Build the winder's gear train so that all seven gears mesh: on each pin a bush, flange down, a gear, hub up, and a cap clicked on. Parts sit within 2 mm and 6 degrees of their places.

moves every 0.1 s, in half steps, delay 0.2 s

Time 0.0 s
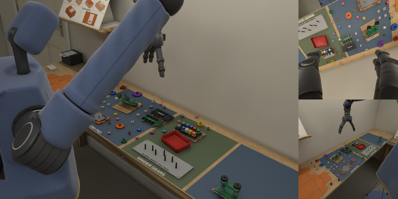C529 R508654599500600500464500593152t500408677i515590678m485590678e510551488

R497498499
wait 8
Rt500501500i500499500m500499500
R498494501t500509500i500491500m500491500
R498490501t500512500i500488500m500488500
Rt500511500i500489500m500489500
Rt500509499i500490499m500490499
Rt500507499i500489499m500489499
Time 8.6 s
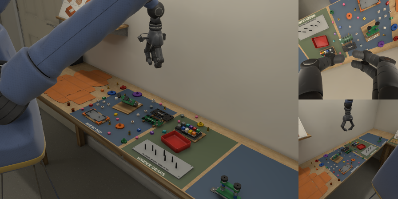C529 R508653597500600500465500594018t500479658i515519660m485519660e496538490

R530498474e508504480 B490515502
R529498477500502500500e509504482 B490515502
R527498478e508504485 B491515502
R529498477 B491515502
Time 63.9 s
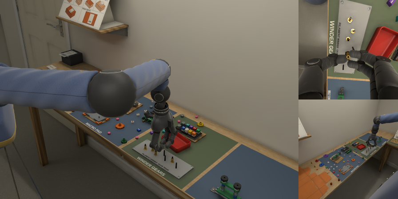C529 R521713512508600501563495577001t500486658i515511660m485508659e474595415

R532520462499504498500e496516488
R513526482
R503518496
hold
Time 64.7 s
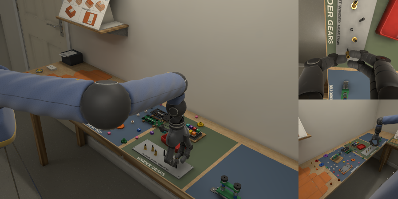C529 R532719500509600500566494575001t500486658i515511660m485508659e473599411

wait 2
R498498501
R498500501
R497502504
R496502502
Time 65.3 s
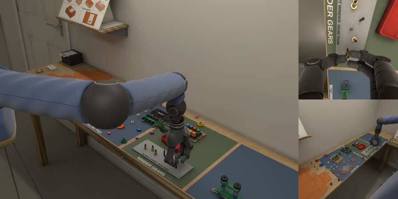C529 R532719500509600500566494575001t500486658i515511660m485508659e473599411

R498502501
R499502498
R498504501
R496510502
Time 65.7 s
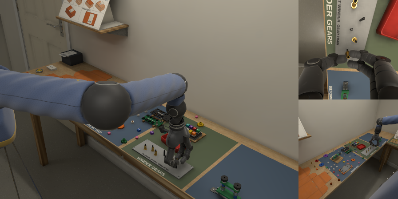C529 R532720500509600500566494575001t500486658i515511660m485508659e473599412

R496514502
R496518502
R496518502
R498516501
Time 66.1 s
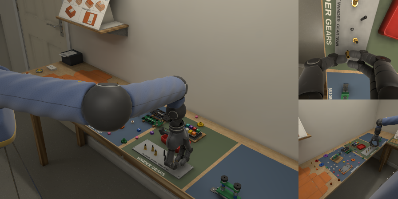C529 R532724500509600500566494575001t500486658i515511660m485508659e474601412

R498512501
R496508502
hold
R498498501
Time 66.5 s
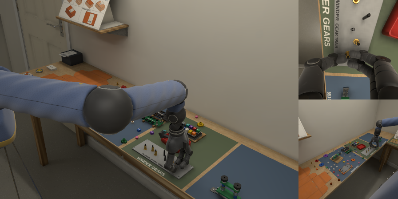C529 R532727500509600500566494575001t500486658i515511660m485508659e474603412

hold
Rt500502500i500497498
Rt500501500i500498499
Ri500499500
Rt500499499i500501500m500501500
Rt500498499i500503500m500503500
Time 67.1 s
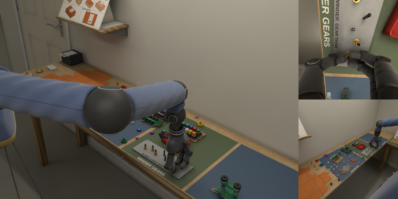C529 R532727500509600500566494575001t500486659i515511660m485508659e474603412

Rt500496500i500504500m500504500
Rt500495500i500505500m500505500
Rt500497500i500504500m500505500
Rt500499500m500505501
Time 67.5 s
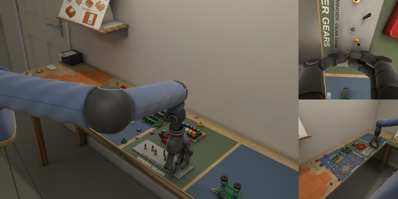C529 R532727500509600500566494575007t500483658i515514660m485511659e474603412

hold
hold
R498492501
R498476501e499486503
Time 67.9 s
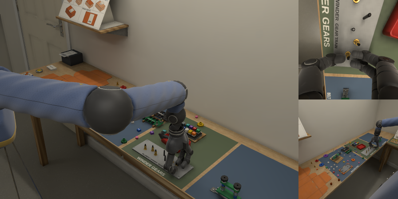C529 R532727500509600500566494575013t500481658i515517660m485516660e474603412

R496458504t500497500i500503500m500503500e496482497
R480448519500496500500e499482503
R465450538498488501500m500503500e504480513
R449458568496460500500e515474539
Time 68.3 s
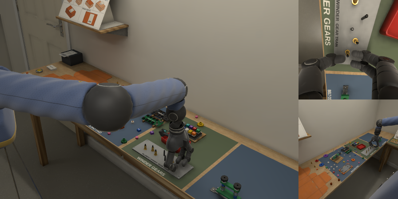C529 R532722501509600500565494575015t500480658i515518660m485518660e473599412

R437466594493432499500e523472555
R433468607496418500500e525472564
R435470611501414502500e521476555
R438470609510414502500e513488534
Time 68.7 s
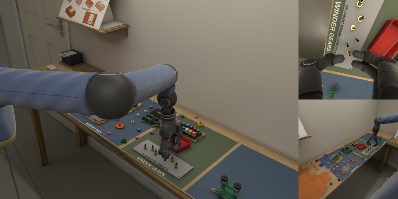C529 R521714516510600500535496593019t500479658i515520660m485520660e477592422

R440470608518416500500e506496517
R442470607523420497500e503502505
R445470610526422494500e504508507
R446472612527428491500e505512506
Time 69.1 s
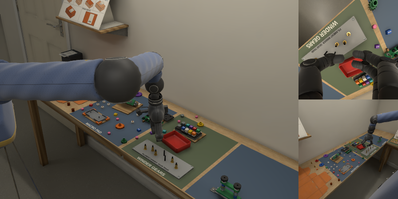C529 R507707542506599515468488594019t500479658i515520660m485520660e479589428

R447476614529432490500e508516512
R447476614530440487500e509516513
R447476614529446486500
R447478614527454487500
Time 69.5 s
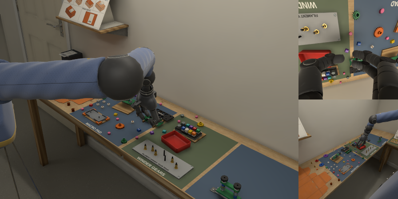C529 R497703564501595533429478567019t500479658i515520660m485520660e481590433

R449480617526464489500e518524540
R449482617521480494500e520516557
R447484618517492498500e521514572
R447486618e521510592
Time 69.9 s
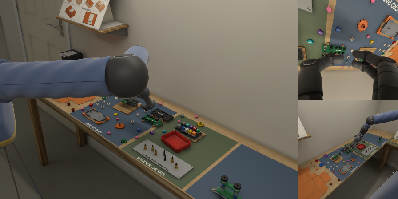C529 R486699588497588548411476538019t500479658i515520660m485520660e485593444

R448488620e520504606
R448488620e516502613
R447494618e511502615
R447496618e505502618
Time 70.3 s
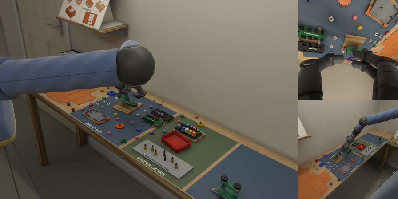C529 R475696613496585552410474535019t500479658i515520660m485520660e489592467

R445502619e501510623
R444506617e495514621
R444512615e490516619
R444516615e485524622
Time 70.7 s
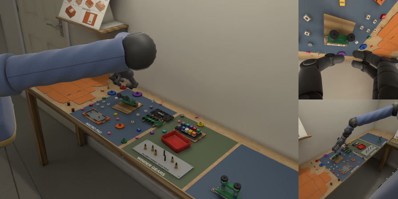C529 R464697638496585552410474536019t500479658i515520660m485520660e489593494

R445522614e479526620
R444532611e475530615
R444542606e471540613
R446548598e470548605
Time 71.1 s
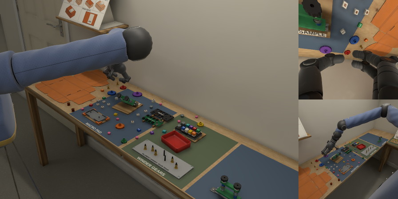C529 R452702665496585552410474536019t500479658i515520660m485520660e485597520

R449556590e468552597
R456558573e470552580
R464554558e475548562
R478548536e482538540
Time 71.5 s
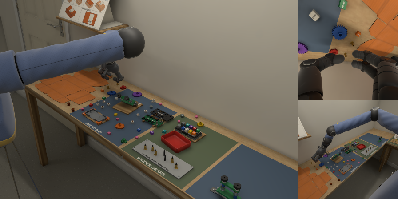C529 R442712683496585552410474536019t500479658i515520660m485520660e478606541

R487540518e489532523
R496522504e497524508
R498504501
hold
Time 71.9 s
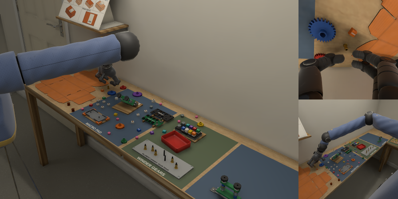C529 R438722690497585553410474536019t500479658i515520660m485520660e475612547

hold
hold
hold
R497500499
hold
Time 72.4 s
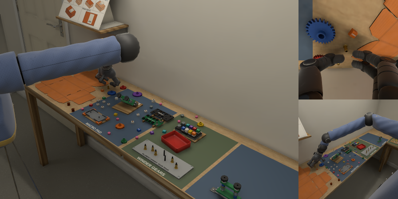C529 R438722690497585553410474536019t500479658i515520660m485520660e475612547

hold
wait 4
R498510501t500502500i500499500m500499500
R498520501t500503499i500498499m500498499
R497524499t500506500i500495500m500495500
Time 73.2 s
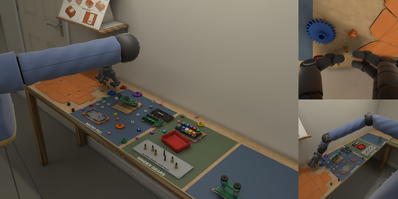C529 R438723689497585553410474536019t500479658i515520660m485520660e475613547

R498518501i500495500
R498510501i500495501m500496501
Rt500503500i500495500m500495500
Rt500503500i500495500m500495500
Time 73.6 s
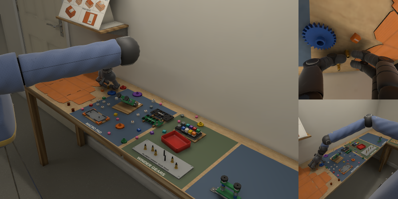C529 R438728689497585553410474536008t500485658i515514661m485515660e475616547

Rt500503500i500494500m500495500
Rt500499500i500499500m500495500
Rt500499500i500499499m500500499
Rt500502499i500498498m500500499
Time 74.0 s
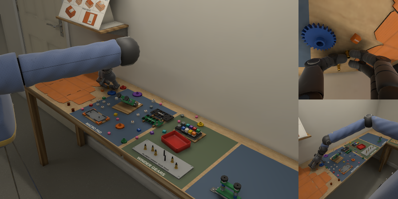C529 R438728689497585553410474536002t500486659i515511661m485510660e475616547

Rt500503498
Rm500499500
R497496499t500502499i500497499
R497488499
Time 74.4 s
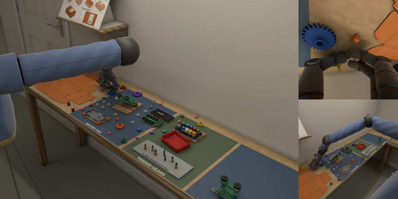C529 R438728689497585553410474536001t500487658i515511660m485510659e475616547

R498478501
hold
R496492502
hold
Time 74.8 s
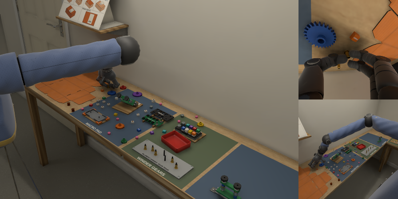C529 R438725689497585553410474536001t500487658i515511661m485509659e475615547

hold
R496484497497492499500
R492468493494482501500e498470501
R483460479490470503500e496456502
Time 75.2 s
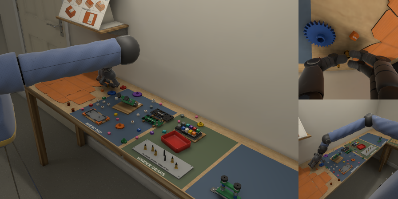C529 R438723689495585552409475532001t500487658i515511661m485509659e475614547

R469464464487462504500
R455470446486452507500
R442476433486444512500
R435486423489440514500e502476490
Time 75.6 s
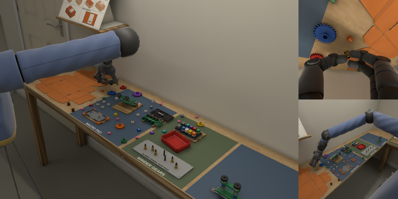C529 R432717682481589542404474511001t500487658i515511661m485509659e475604546

R430498419492438515500
R432510418497438517500
R435524423502440517500
R446536437508446512500
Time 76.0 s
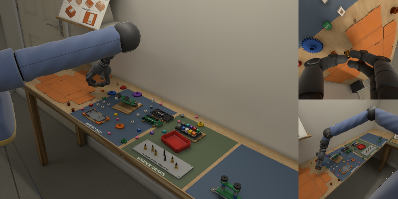C529 R416717662455586522413463467001t500487658i515511661m485509659e477600542

R459544453513456507500e498516505
R475546477510472502500e496520511
R489540492504486500500e496524513
R497524499
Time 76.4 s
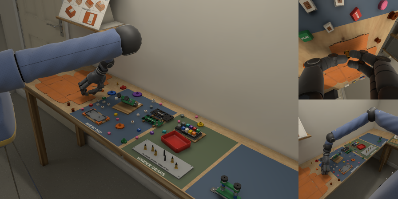C529 R409725654447583515426464443001t500487658i515511661m485509659e477603542

hold
hold
hold
hold
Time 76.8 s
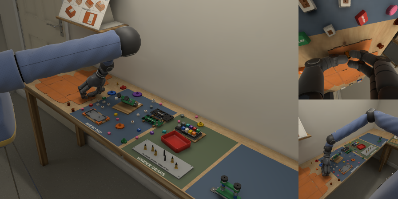C529 R409727654447584515428465441000t500488657i515511661m485509659e477604543

hold
Ri500498499
Ri500499500
Rt500498500i500501500m500502500
Rt500497500i500503500m500503500
Rt500495500i500504499m500505500
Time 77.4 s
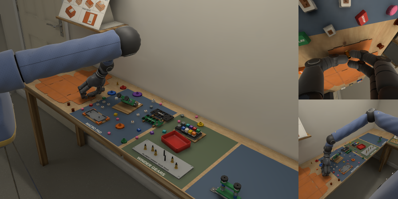C529 R409727654447584515428465441000t500488656i515513661m485510659e477604543

Rt500490501i500508499m500509500
Rt500487503i500507499
Rt500486505i500504499
Rt500486506i500501500m500503501
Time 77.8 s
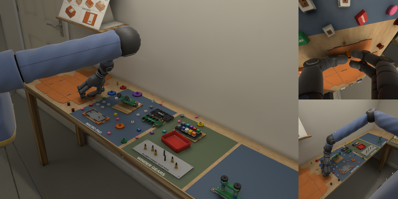C529 R409727654447584515428465441011t500485655i515519660m485517659e477604543

Rt500487506
Rt500487505
Rt500487505
hold
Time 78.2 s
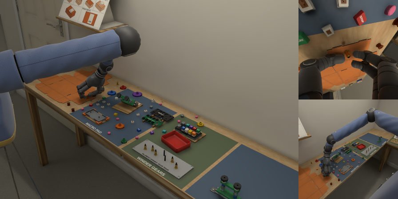C529 R409727654448584515427465441018t500480657i515520660m485520660e477604543

Rt500488506
R501500502
R501482502
R499466503496502500500
R496458502495502489500t500501500
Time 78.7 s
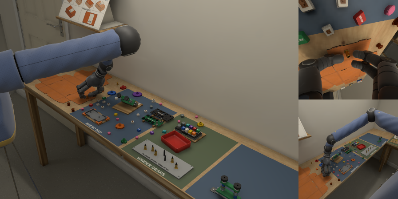C529 R409726654448584515427465441025t500472661i515520660m485520660e477603543

R494464501492502475500t500509497
R492478502487502460500t500510497
R495488503485502452500t500500497i500499500m500499500e425408587
R496496502484504450500t500504498e413416595
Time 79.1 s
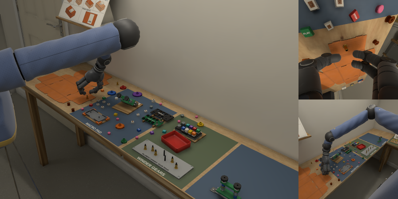C529 R409719654462592511421474444023t500475660i515520660m485520660e471590549

R498500501486504453500t500502498i500499499
R499504503489504461500t500505499i500498499m500498499
R499512503492502470500t500501500i500499500m500499500
R500526500495502485500t500501500i500498500m500498500
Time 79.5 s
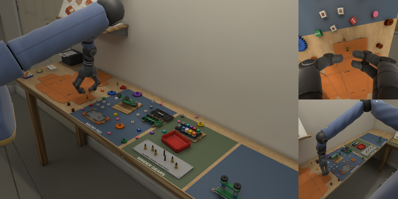C529 R410719654490599503415493448020t500477658i515519660m485519660e454576566

R499526498t500501501i500500501m500501501
Rm500501500
Ri500501500
hold
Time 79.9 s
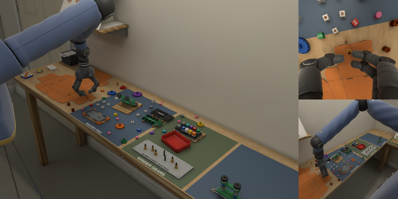C529 R410724654500600500414500449017t500479658i515518660m485518660e450577571

hold
hold
hold
hold
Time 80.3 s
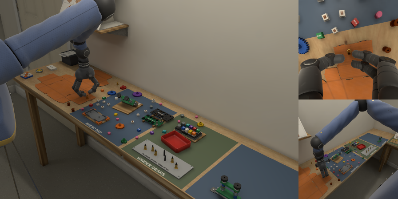C529 R410724654500600500414500449017t500479659i515519660m485519660e450577572

hold
R496502497
R496508493t500501500
R497514495t500503499i500499500m500499500
R498516496t500504500i500497500m500497500
R497516499t500505500i500495500m500495500
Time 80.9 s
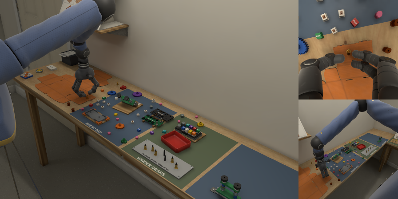C529 R410725653500600500414500449016t500480659i515519660m485519660e451578572

R498512501t500504500i500495500m500495500e507524501
R498506501t500504500i500495500m500495500e508518498
Rt500503500i500495500m500495500e504512500
R499498498t500503500i500495500m500495500
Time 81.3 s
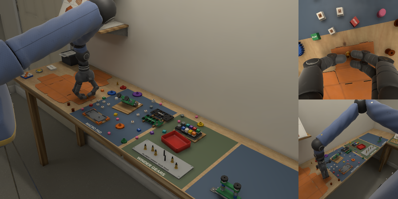C529 R410728654499600500414500449007t500485659i515514660m485514660e452582572

Rt500499500i500499500m500495500
Rt500500499i500499499m500500499
Rt500502498i500498498m500500499
hold
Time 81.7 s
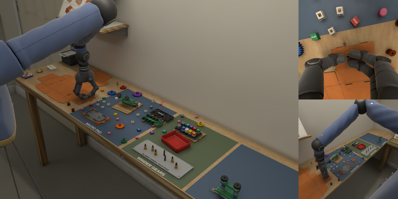C529 R410728654500600500414500449002t500486659i515511660m485508660e452582572

R497496499t500503499i500498499
R497486499e506504495
R499478498e513508489
Ri500497499e510508493
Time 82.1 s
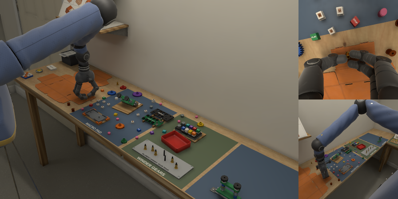C529 R410728653500600500414500449002t500487658i515512660m485509659e452582572

R500494500
hold
hold
R497476499
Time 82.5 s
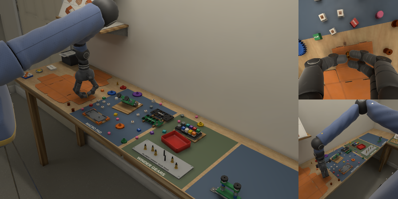C529 R410726654500600500414500449001t500487658i515512660m485509659e453583571

R500452496
R509434487
R520432472
R545446442500502500500
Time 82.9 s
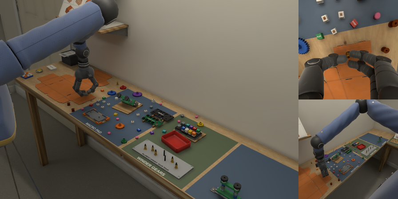C529 R410720653500600500414500449001t500487658i515512660m485509659e454577567

R564464414e550466412
R577478399e554470402
R577484399e552476398
R577488399e551484396
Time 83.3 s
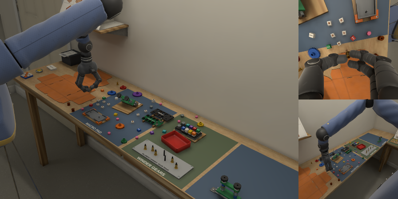C529 R421710639500600501414500449001t500487658i515512660m485509659e463569550

R577490399e546486394
R577492399497502499500e541488394
R577494399e537492394
R578492401e531490393
